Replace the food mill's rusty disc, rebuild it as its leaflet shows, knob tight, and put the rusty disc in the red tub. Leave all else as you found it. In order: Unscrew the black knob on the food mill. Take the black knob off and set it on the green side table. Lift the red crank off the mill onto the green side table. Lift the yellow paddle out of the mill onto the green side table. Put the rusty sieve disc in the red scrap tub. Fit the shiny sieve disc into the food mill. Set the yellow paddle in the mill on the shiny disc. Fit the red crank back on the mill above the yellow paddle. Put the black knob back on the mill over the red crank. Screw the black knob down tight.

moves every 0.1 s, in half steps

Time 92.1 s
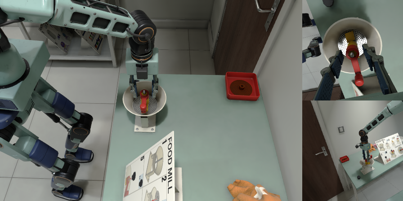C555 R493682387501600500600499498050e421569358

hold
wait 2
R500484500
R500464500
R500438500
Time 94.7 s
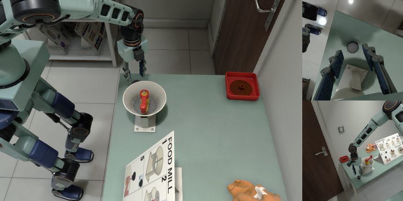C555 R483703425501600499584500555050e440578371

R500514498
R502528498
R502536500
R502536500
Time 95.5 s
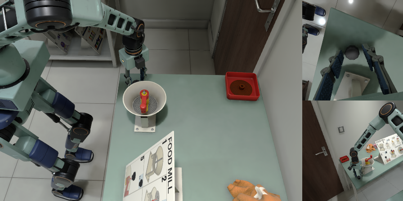C555 R483713424501600499584500554051e444583373

hold
R498500500500500500460
R500500500500500500460
R500500500500500500460
R500500500500500500461
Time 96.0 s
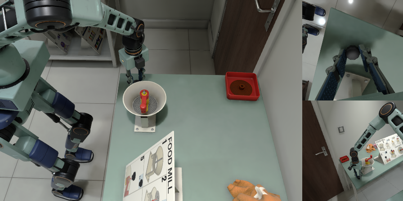C555 R483713424501600499584500555033e444583373

hold
hold
hold
hold
R500484500
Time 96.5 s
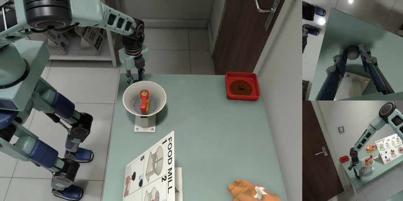C555 R483713424501600500584500555032e444583373

R500462500
R500436500
R500420500e463462487
R500408500e457458486
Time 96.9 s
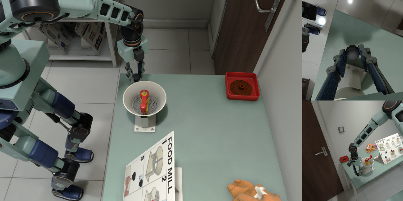C555 R483700425501600500584499554032e438576371

R500404498e455458490
R500400496500498502500e453458490
R503400490500492502500e455464488
R509408471500476502500e456476476
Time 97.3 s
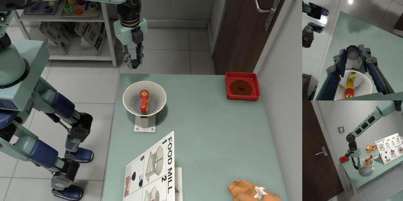C555 R484678423501600500582499557032e427567369

R512422451500460502500e461490462
R518442435500448502500e470506451
R521464426500442500500
R523480420500436500500
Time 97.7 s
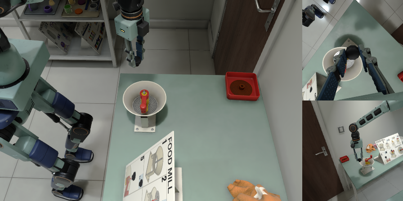C555 R487665410501600500557499582032e420567359

R523490420500436500500
R523494422500438500500
R521498426498440500500
R515516441498452500500
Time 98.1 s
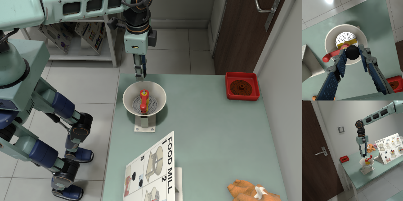C555 R491663393501600500513500599032e418574348

R512536461498468500500
R508538481500484500500
R501530494
R498516500
